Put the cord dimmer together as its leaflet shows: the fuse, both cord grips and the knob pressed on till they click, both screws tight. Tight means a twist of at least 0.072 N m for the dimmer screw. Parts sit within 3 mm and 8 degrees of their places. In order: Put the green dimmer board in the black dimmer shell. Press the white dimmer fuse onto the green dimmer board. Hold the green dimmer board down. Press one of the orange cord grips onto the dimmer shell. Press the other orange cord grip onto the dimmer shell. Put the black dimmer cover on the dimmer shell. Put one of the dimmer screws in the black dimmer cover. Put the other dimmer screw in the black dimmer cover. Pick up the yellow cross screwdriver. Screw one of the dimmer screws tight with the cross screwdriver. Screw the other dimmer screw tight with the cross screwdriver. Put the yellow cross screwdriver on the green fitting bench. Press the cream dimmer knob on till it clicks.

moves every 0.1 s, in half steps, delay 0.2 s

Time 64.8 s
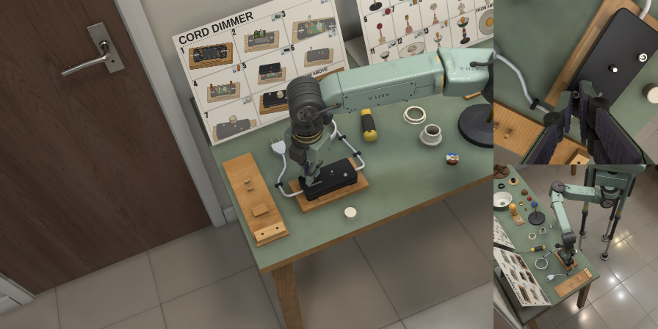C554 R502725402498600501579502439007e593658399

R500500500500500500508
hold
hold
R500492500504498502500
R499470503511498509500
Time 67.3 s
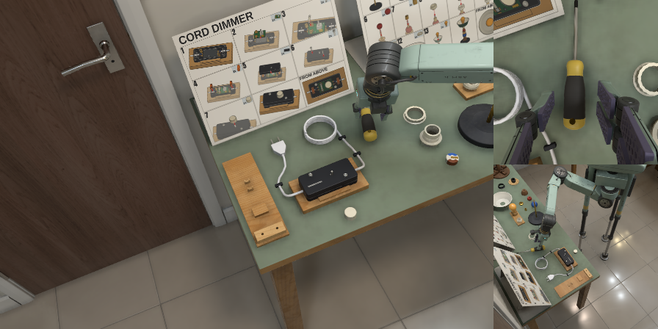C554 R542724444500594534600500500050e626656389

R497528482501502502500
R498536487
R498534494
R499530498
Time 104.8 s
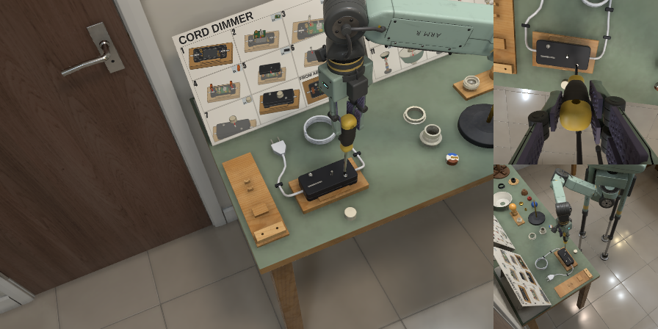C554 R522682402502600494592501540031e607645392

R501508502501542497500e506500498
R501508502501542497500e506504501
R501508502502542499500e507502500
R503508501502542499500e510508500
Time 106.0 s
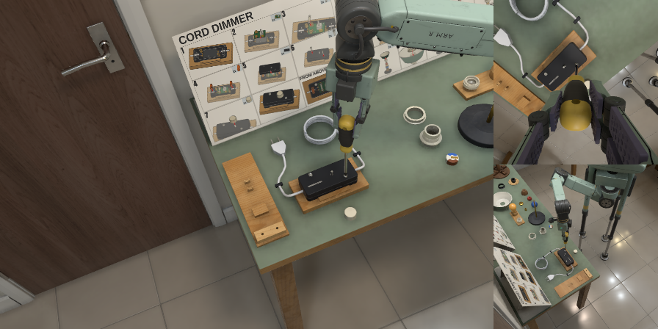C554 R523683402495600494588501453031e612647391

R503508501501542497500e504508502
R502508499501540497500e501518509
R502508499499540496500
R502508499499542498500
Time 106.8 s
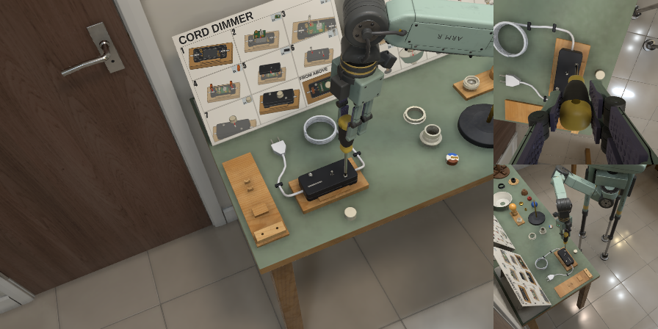C554 R524683402493600498547502412031e614646390

R502506496499542498500
R502506496498540497500e500500500
R498500501500488500500e498504504
hold
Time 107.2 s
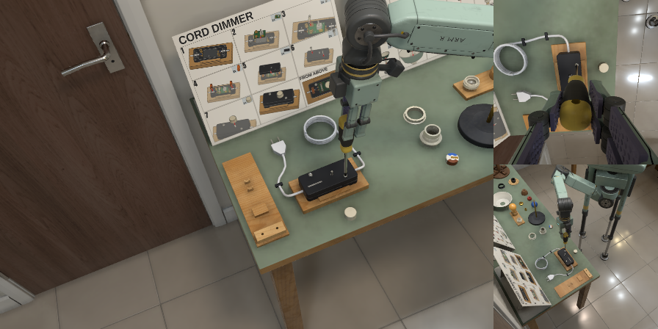C554 R524683401492600500520502402031e615645389

hold
hold
hold
R500474500500498500500e494500502
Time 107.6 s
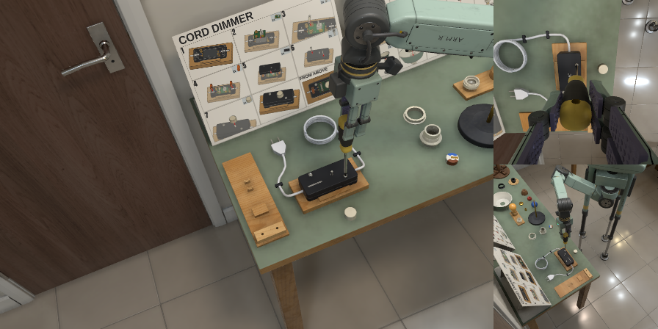C554 R524683402492600499532501405031e615646390

R498450501500490500500e486500505
R496452501503460501500e478504510
R490468500507426500500e474514515
R486488500508406502500
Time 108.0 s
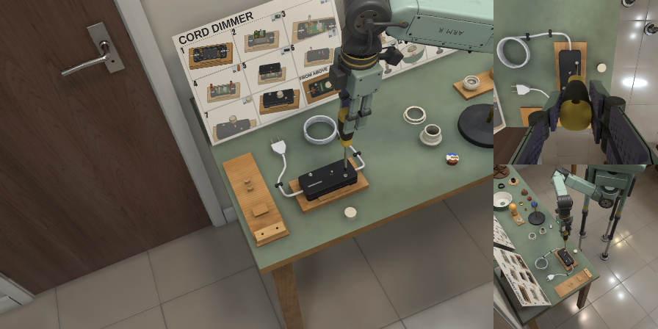C554 R523675402492600499551503414031e612646391

R487496502508394502500e477522516
R487502502510394500500e488498504
R486500500510392500500e488498504
R486500500510392500500e488494501
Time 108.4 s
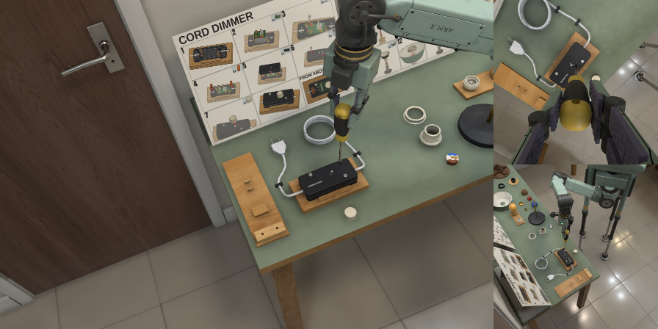C554 R520674402493600499593507465031e607649394

R487502502508394502500e488502504
R488502501509392499500e488496501
R487502499509392499500e486502505
R486500500509392499500e488494501
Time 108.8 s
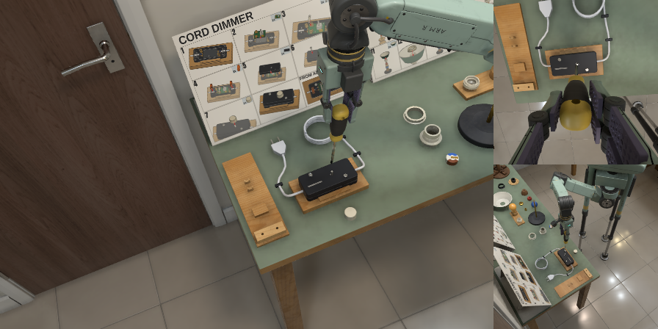C554 R517674402493600500590506543031e605649394

R487500502507394500500e488502504
R487502502507394500500e488502504
R486502500507394500500e488502504
R486500500509396499500e490494500
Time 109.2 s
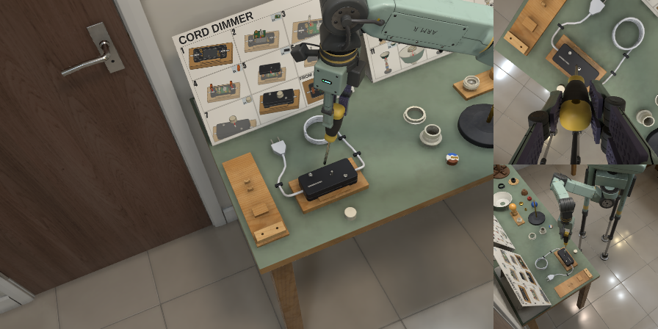C554 R514675402493600501531502595031e602649395

R488500501509394499500e488498501
R488502501509392499500e486506505
R487502502507392500500e490500502
R486502500508394497500e486504505
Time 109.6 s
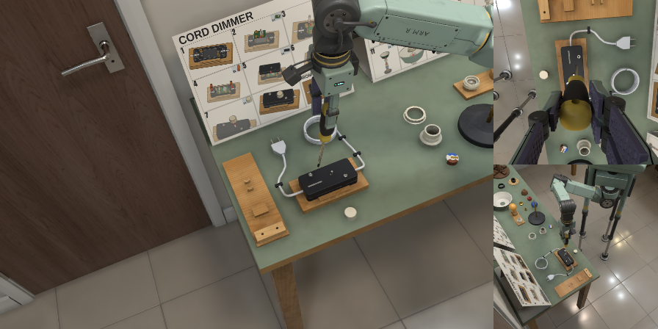C554 R511675402493600502445495583031e599649395

R486500500508392497500e484496501
R487502502508394497500e487500502
R488500501508394497500e490496500
R487500499508394497500e490498500
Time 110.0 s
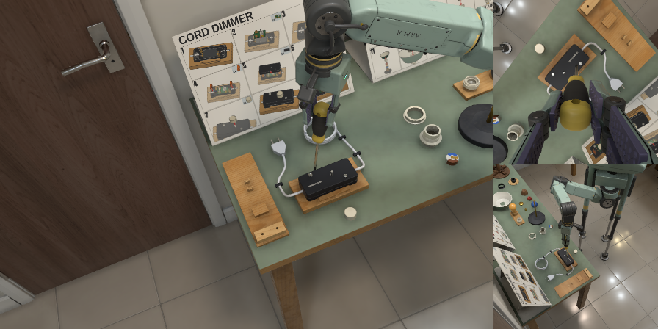C554 R509675403494600502404494527031e596649396

R486500500508394497500e486508505
R487502502508394497500e487500502
R487502502506396498500e488498501
R488504501506404498500e485510506
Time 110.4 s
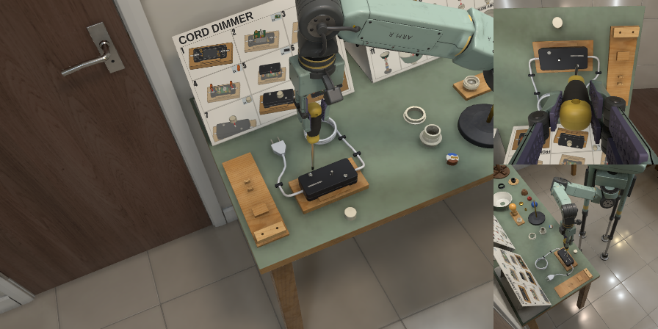C554 R505676403494600503419497442031e593649396

R490510500506420498500
R493520500503450498500
R497526499502476499500
R500518500
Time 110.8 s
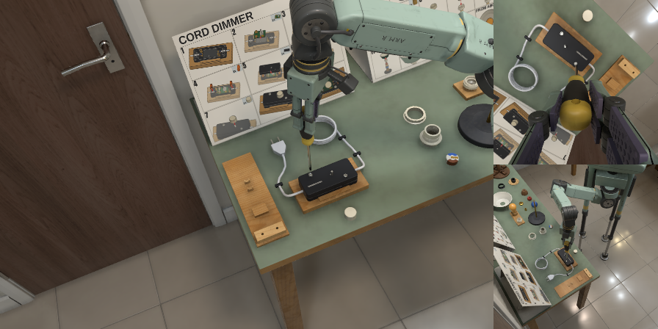C554 R503679403494600503456500410031e590652398

R500506500500498500500
hold
hold
R501502502
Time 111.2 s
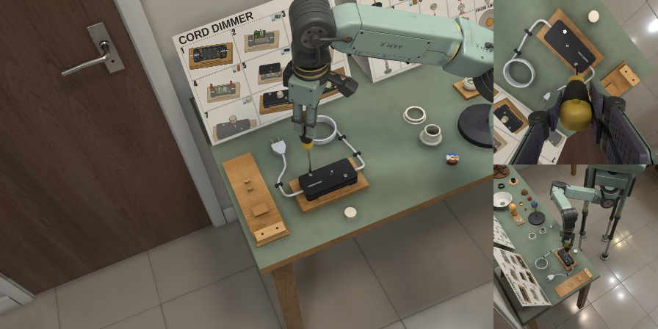C554 R503680403494600503458500409031e591654398

R501504502503500501500
R500506500
R500508500
R500508500e503494498
R500506500500504500500e507482493
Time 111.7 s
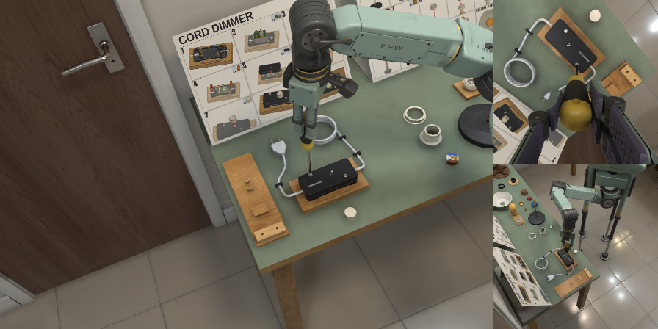C554 R503681403494600504458501409031e591655398

R500504500500528500500e511468488
R499504498500556500500
R496504498500582500500
R496504498500604500500e489476491
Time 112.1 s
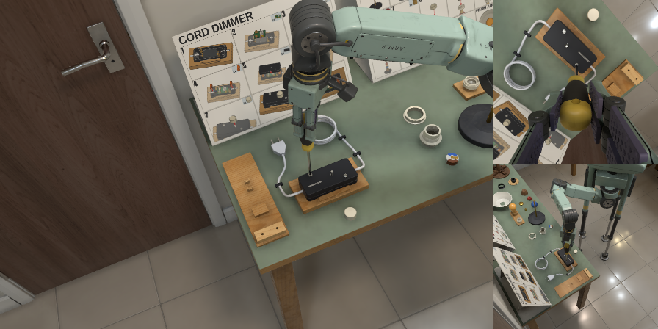C554 R503682403495600505441501420031e593649396

R496506498500612500500
R494504499500614500500
R494504499500612500500
R496504501500610500500e483476490
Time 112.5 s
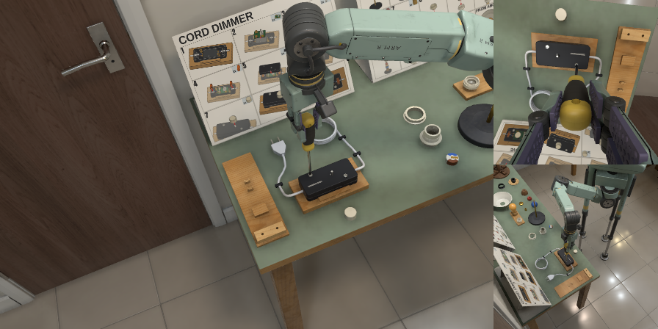C554 R502682402500600507401501487031e590643394

R496504501500610500500e482502503
R497504502500612500500
R497502502500612500500e486494497
R498502504500612500500e488506504
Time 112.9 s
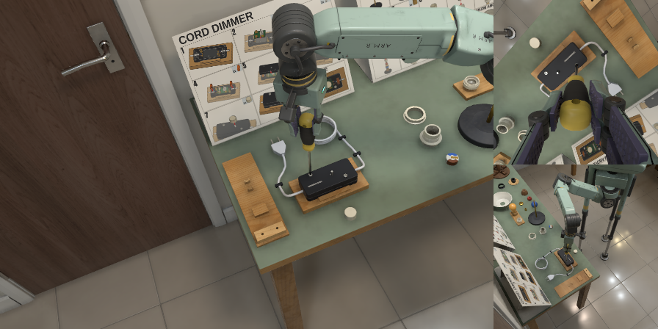C554 R502682403505600505424501565031e587640392

R498504504502610499500
R499504506500612500500e496502501
R501504504500614500500e502506503
R501504504500610500500e506500501
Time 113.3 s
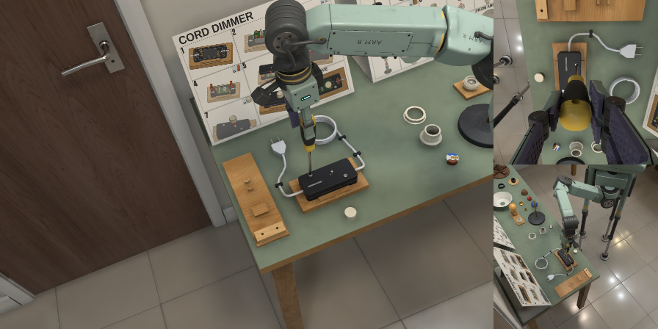C554 R501683403507600500487501599031e585640392

R501504504500612500500e509506503
R502504503500612500500e511506502
R503504505500612500500e515510504
R504504502500610500500e517514507
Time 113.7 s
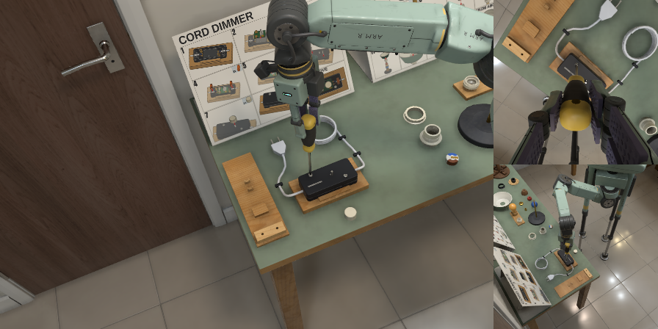C554 R501683404505600495565501576031e586640392

R504504502502612499500e519508504
R506504501500612500500e519510504
R504504499500614500500e521508502
R504504499500612500500e518508502
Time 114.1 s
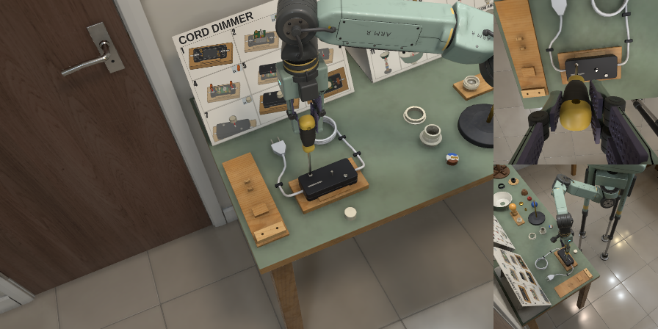C554 R502683405499600493600501502031e590642393

R503504498500612500500e517510503
R503502498500608500500e514504500
R502504499500592500500e510504500
R502504499500572500500e505510504
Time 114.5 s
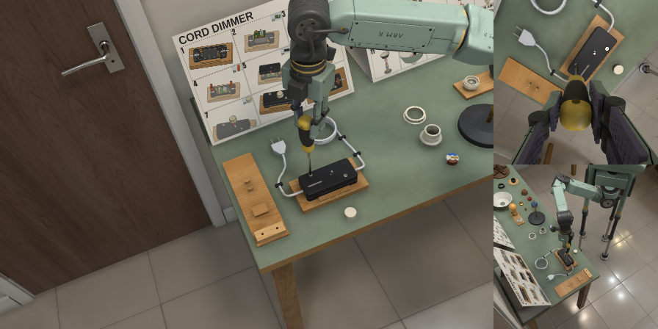C554 R503683404494600496569501427031e594643393

R500502500500542500500
hold
R500502500500502500500
hold
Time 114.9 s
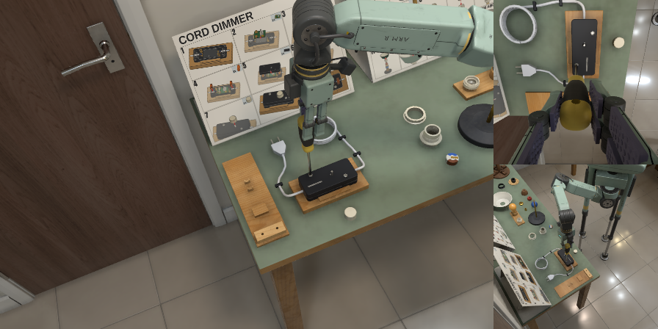C554 R503683404493600499531501405031e595644394

hold
R500496500
R500490500500494500500
R498490501500470500500
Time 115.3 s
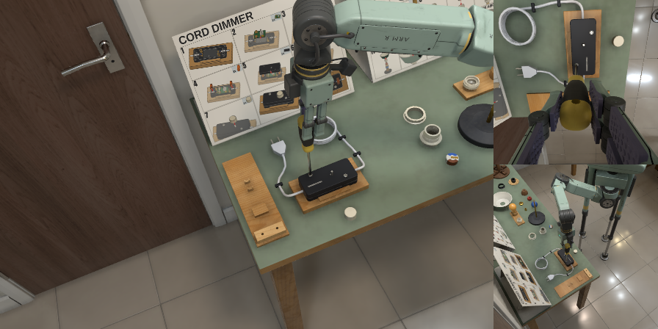C554 R503683404493600499531501405031e595644394

R499496503500442500500
R498500504500414500500
R495500503500394500500
R497500502502388499500
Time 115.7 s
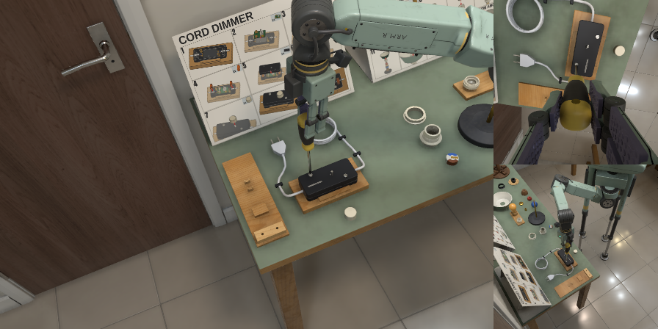C554 R503681405494600495573501432031e593647395

R496500501502386499500e475508505
R496498501500384500500e477500502
R494498499500382500500e481488496
R494500499500384500500
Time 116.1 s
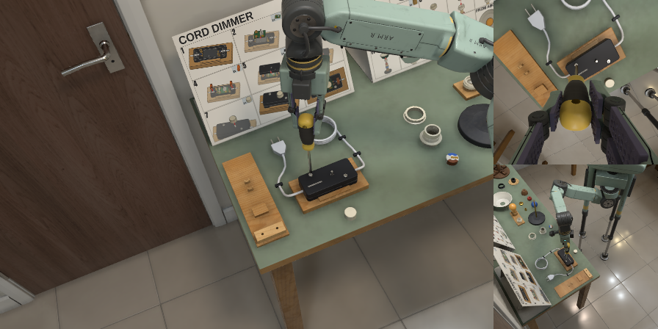C554 R502681405500600493599501511031e587651397

R496500498500384500500e485490496
R496502498498384501500
R498498497500386500500e491492497
R499500496500386500500e495488496
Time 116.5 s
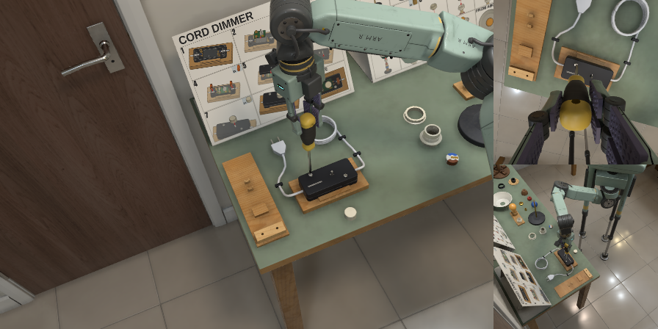C554 R501681404505600495564501577031e583650397

R499500496500386500500
R499500496500384500500e501494497
R499500496498384501500
R502498496500384500500e510496498
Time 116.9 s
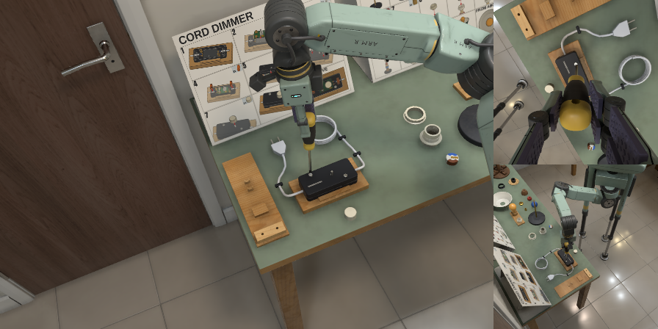C554 R501682403507600502474501596031e582648396

R503498498500384500500e515492497
R505500497499386498500
R505500497500384500500e517506503
R503500498500382500500e522502500
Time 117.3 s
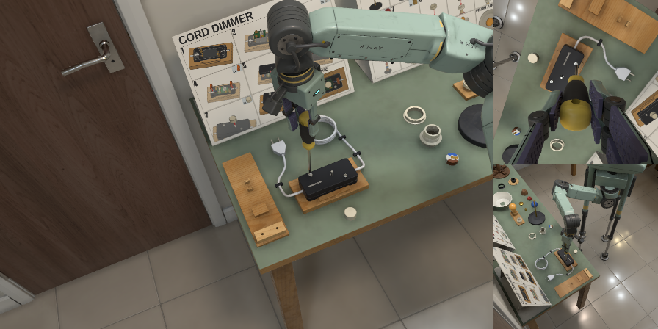C554 R502681402504600506409501542031e585648396

R504498499499388498500
R503500501499404498500e516508501
R503502501500426500500e519494496
R503504501500460500500
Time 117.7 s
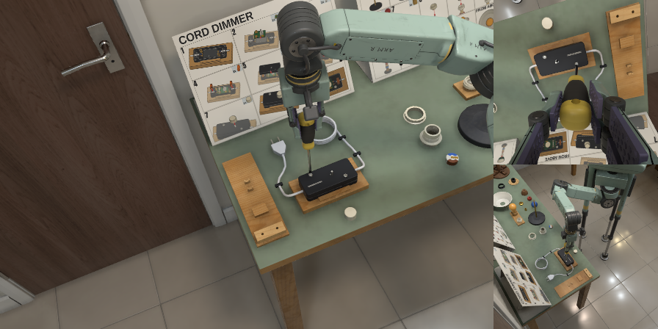C554 R502682403499600507404501473031e589650397

R502510499500490500500
R497510499500524500500
R497506499500554500500
R497506499500582500500
